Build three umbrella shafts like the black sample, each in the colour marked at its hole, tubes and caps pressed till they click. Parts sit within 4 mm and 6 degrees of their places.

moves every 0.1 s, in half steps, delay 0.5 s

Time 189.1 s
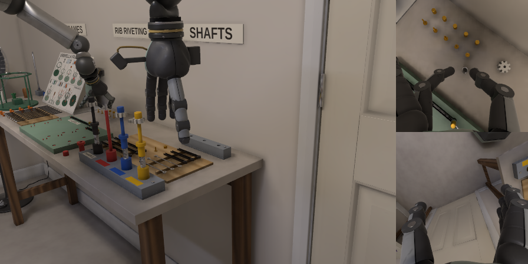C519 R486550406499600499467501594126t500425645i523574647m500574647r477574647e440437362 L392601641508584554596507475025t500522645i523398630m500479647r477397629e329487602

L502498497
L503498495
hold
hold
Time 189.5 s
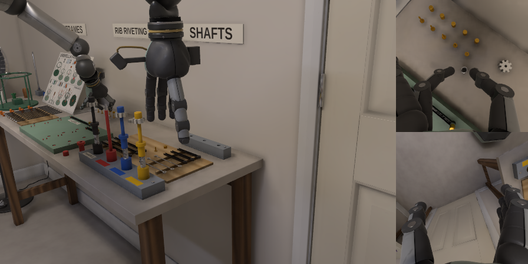C519 R486550406499600499467501594126t500425645i523574647m500574647r477574647e440437362 L392601641509584554596506474025t500522645i523398630m500479647r477397629e329487602

hold
L500510504
L502524508
L502532505
L499534502t500499500m500502500e519520499
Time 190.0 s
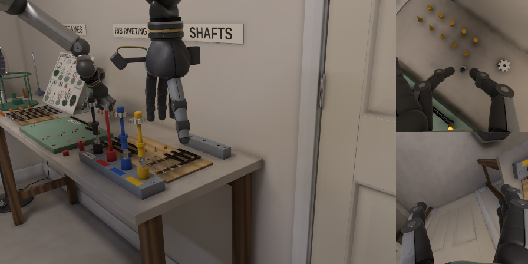C519 R486550406499600499467501594126t500425645i523574647m500574647r477574647e440437362 L393601640509584554596506474025t500522645i523398630m500479647r477397629e329487602

L498532499t500496500m500505500
L499524497
L499512497t500496500m500505500
Lt500496500m500505500
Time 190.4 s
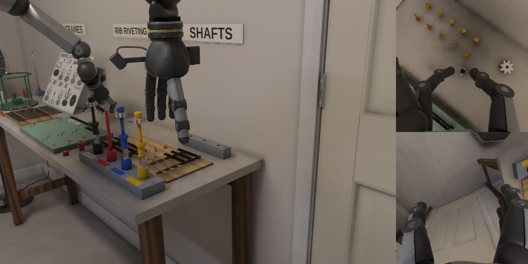C519 R486550406499600499467501594126t500425645i523574647m500574647r477574647e440437362 L393606642509584554596506474025t500522645i523398630m500479647r477397629e333489602

Lt500496500m500505500
Lt500496500m500505500
Lt500499500m500502499
L498494499t500496498i500502501m500508496r500502502
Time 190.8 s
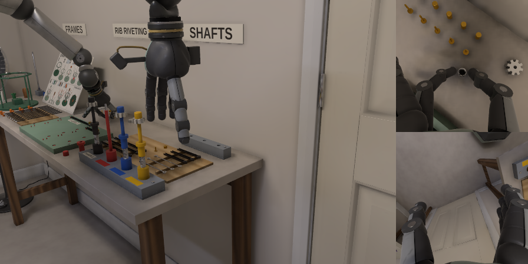C519 R486550406499600499467501594126t500425645i523574647m500574647r477574647e440437362 L393612642509584554596506474017t500519645i523398630m500484647r477397629e335492602

L499476497t500492496i500506505m500515493r500505505
L501454494t500489495i500506505m500517492r500506505
L501430482i500506505r500507505
L504410468i500506505r500506505
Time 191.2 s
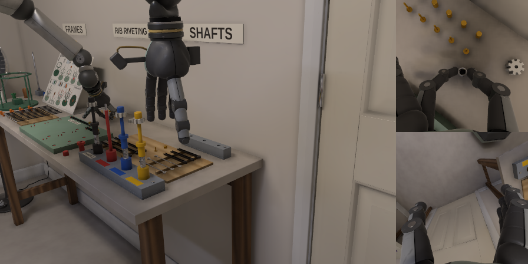C519 R486550406499600499467501594126t500425645i523574647m500574647r477574647e440437362 L393612642509584554596506474012t500517645i523398630m500487647r477397629e335492602

L509408450i500507505r500507505
L515414435i500507504r500507504
L520424424i500507504r500506504
L521430418i500507504r500507504
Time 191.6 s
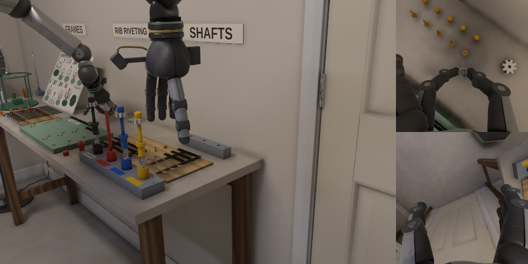C519 R486550406499600499467501594126t500425645i523574647m500574647r477574647e440437362 L393605641509584554596506474010t500516644i523403634m500488646r477402633e332490602

L523438414i500507504r500507504
L523446414i500507504m500516493e565488506
L519456421e572480506
Re502502501 L515468435i500504501r500504502e572460501
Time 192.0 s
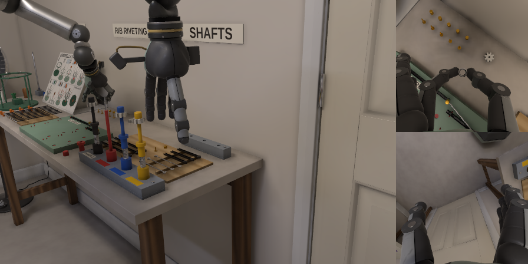C519 R486550406499600499467501594126t500425645i523574647m500574647r477574647e440437362 L396586629510584554596505474009t500516644i523411640m500488646r477411639e325485602

Re503502502 L513474443e578440495
L514470437e594422488
L518464418e615410475
L522462407e629410457
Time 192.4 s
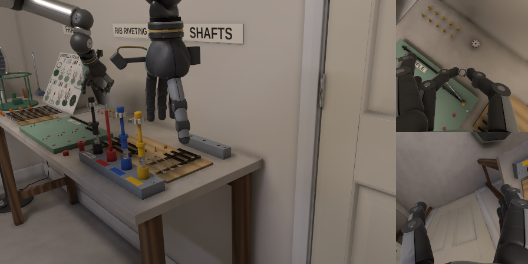C519 R486550406499600499467501594126t500425645i523574647m500574647r477574647e440437362 L401574612510584554596505473009t500516644i523419644m500488646r477418643e333483603

L524462399e635410438
L523466396e634410416
L523470396e623412399
L523470396e609422387
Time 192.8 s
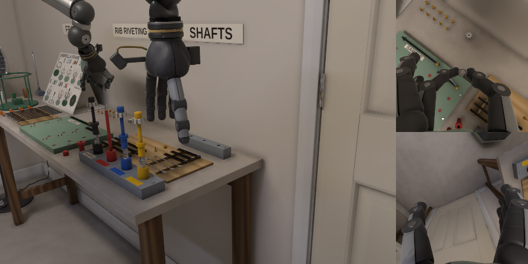C519 R486550406499600499467501594126t500425645i523574647m500574647r477574647e440437362 L404568598510583554596505474009t500516644i523422645m500488646r477421645e349472602

L523474396e590440388
L524476395e576448384
L525480397e561458387
L525482397e549468392
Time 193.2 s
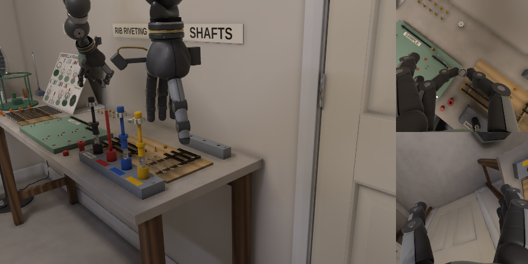C519 R486550406499600499467501594126t500425645i523574647m500574647r477574647e440437362 L410560577510583555596506474009t500516644i523422644m500488646r477421645e377453589

L525484397e536468390
L525488397e530476393
L523492396e528494408
L524498399e524502408
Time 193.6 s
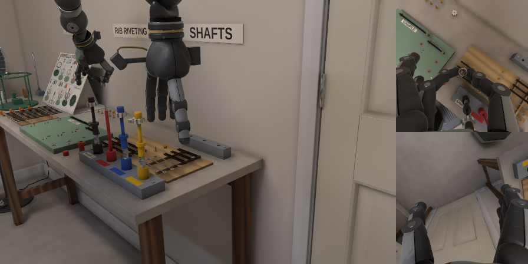C519 R486550406499600499467500594126t500425645i523574647m500574647r477574647e440437362 L417554552510583555596506474009t500516644i523422644m500488646r477421645e401436557

L524506403e520508410
L521516413e520518422
L513526441
L505524471
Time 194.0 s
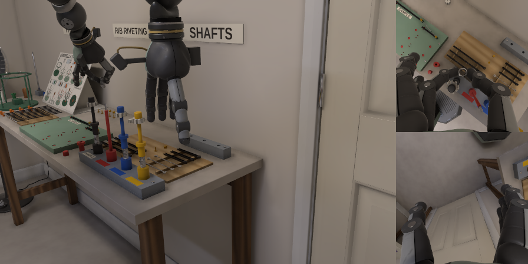C519 R486550406499600499467500594126t500425645i523574647m500574647r477574647e440437362 L422551532510583555596506474009t500516644i523422644m500488646r477421645e407432538

L500514491
hold
hold
hold
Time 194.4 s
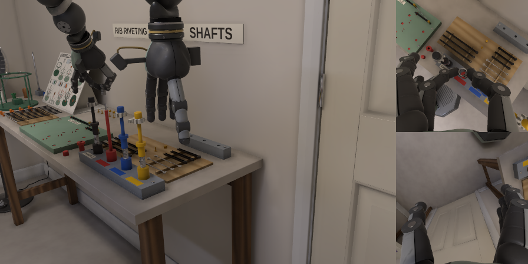C519 R486550405499600499467500594126t500425645i523574647m500574647r477574647e440437362 L427554511510583555596506474009t500516644i523422644m500488646r477421645e413435516

hold
hold
L495498504
hold
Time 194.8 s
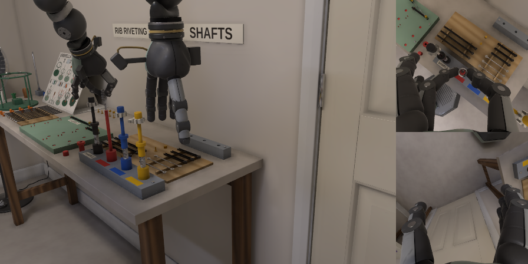C519 R486550406499600499467500594126t500425645i523574647m500574647r477574647e440437362 L428556510510583554596506474009t500516644i523422644m500488646r477421645e414437515

hold
hold
hold
L494500490
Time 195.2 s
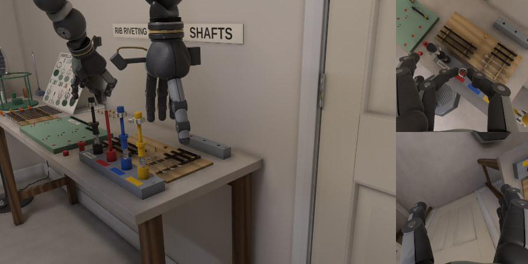C519 R486550406499600499467500594126t500425645i523574647m500574647r477574647e440437362 L428556510510583554596506474009t500516644i523422644m500488646r477421645e414437515

L490500481
L489500475
L489500475
L493500484
hold
